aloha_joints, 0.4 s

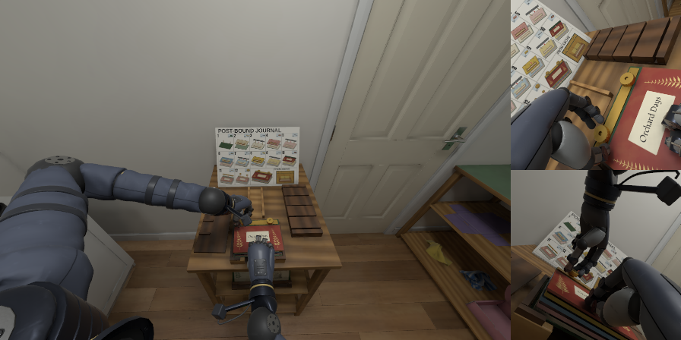R joints -12 0 -54 111 -68 -36 57, 398 121 77, 68 25 -69, 65 24 72, 0, tips 12 49 121, 21 49 125, 3 53 127, -13 46 121, -28 49 109. L joints 87 59 -112 125 37 -54 72, 471 191 90, -1 0 -100, -96 26 1, 29, tips 15 -25 124, 24 -69 125, 6 -69 125, -10 -40 66, -21 -39 60. Torso joints 758. Base. Camera 130 28 631, 74 25 -63, 32 -95 0
[1.520, 1.030, -1.956, 2.187, 0.651, -0.939, 1.251, 0.30, 0.015, -0.025, 0.124, 0.024, -0.069, 0.125, 0.006, -0.069, 0.125, -0.010, -0.040, 0.066, -0.021, -0.039, 0.060, -0.208, -0.005, -0.940, 1.929, -1.192, -0.634, 0.989, 0.00, 0.012, 0.049, 0.121, 0.021, 0.049, 0.125, 0.003, 0.053, 0.127, -0.013, 0.046, 0.121, -0.028, 0.049, 0.109, 0.758, 0.000, 0.000, 0.000]

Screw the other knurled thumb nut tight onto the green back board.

[1.396, 0.751, -1.801, 2.132, 0.711, -1.671, 2.094, 0.30, 0.015, -0.025, 0.124, 0.024, -0.068, 0.125, 0.006, -0.069, 0.125, -0.010, -0.040, 0.066, -0.021, -0.039, 0.060, -0.207, -0.005, -0.937, 1.922, -1.189, -0.634, 0.991, 0.00, 0.015, 0.048, 0.121, 0.021, 0.044, 0.124, 0.004, 0.047, 0.124, -0.013, 0.046, 0.121, -0.028, 0.049, 0.109, 0.758, 0.000, 0.000, 0.000]
